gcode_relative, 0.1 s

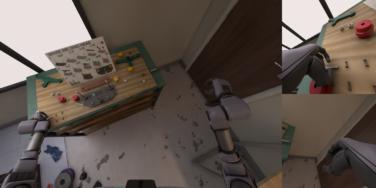R 469 -380 310, 34 -7 -94, 92 -18 34, 28, tips 15 25 125, 22 69 125, 5 68 125, -11 40 67, -27 37 60. L 333 726 23, 0 0 -100, -63 -78 0, 10, tips 16 -29 109, 22 -64 110, 5 -43 74, -11 -40 67, -27 -38 60. Base. Head 0 69. Camera 216 0 854, 36 0 -93, 0 -100 0

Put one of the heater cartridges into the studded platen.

T2 G91 G1 X-0.2 Y-0.1 Z-4.1
